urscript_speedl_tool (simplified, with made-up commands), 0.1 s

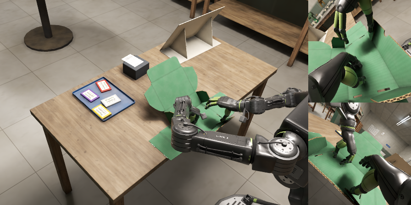R 356 1045 1038, -34 91 22, -78 -41 48, 83, tips 15 -2 125, 21 97 125, 4 97 125, -12 97 122, -28 98 106. L 240 1102 1008, -5 100 -7, -62 -8 -78, 30, tips 15 -25 125, 21 -69 125, 5 -69 125, -12 -70 121, -28 -72 109. Base. Camera 1921, 3 69 72, 100 -5 0

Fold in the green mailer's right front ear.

right: speedl(in_tool([0.000, 0.000, 0.000, 0.00, 0.00, 0.00]), a=5)
right: rq_move(26)
right: set_thumb([0.000, 0.000, 0.000])
right: set_index([0.000, 0.000, 0.000])
right: set_middle([0.000, 0.000, 0.000])
right: set_ring([0.000, 0.000, 0.000])
right: set_little([0.000, 0.000, 0.000])
left: speedl(in_tool([0.000, 0.000, 0.000, 0.00, 0.00, 0.00]), a=5)
left: rq_move(166)
left: set_thumb([0.000, 0.000, 0.000])
left: set_index([0.000, 0.000, 0.000])
left: set_middle([0.000, 0.000, 0.000])
left: set_ring([0.000, 0.000, 0.000])
left: set_little([0.000, 0.000, 0.000])
set_base([0.000, 0.000, 0.00])
